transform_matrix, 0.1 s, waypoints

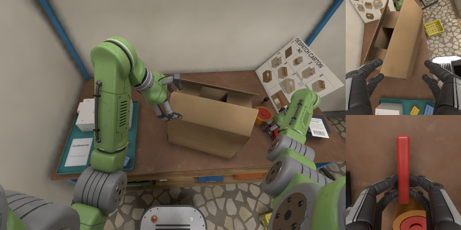R 528 -542 32, 0 0 -100, -6 100 0, 16, tips 18 -15 146, 18 17 146, -18 16 146, -18 -15 146. L 451 -8 362, 21 -52 -83, -96 3 -26, 90, tips 18 53 146, 18 -53 147, -18 -53 146, -18 53 147. Base. Head 0 55. Camera 106 -2 783, 57 0 -82, 0 -100 0
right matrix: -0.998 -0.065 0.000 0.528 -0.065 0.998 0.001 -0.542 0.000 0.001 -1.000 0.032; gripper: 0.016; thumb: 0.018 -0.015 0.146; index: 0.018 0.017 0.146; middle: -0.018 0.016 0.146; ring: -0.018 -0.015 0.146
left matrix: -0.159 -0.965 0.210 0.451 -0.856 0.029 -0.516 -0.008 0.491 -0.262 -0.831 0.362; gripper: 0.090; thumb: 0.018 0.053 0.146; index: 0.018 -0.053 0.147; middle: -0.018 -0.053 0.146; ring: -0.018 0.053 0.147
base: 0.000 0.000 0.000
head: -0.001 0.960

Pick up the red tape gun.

right matrix: -0.998 -0.055 0.000 0.529 -0.055 0.998 -0.001 -0.542 0.000 -0.001 -1.000 0.079; gripper: 0.001; thumb: 0.018 0.009 0.134; index: 0.018 -0.017 0.128; middle: -0.018 -0.017 0.129; ring: -0.018 0.015 0.129
left matrix: -0.158 -0.965 0.210 0.451 -0.857 0.029 -0.514 -0.008 0.490 -0.261 -0.832 0.362; gripper: 0.089; thumb: 0.019 0.053 0.147; middle: -0.018 -0.053 0.147
base: 0.000 0.000 0.001
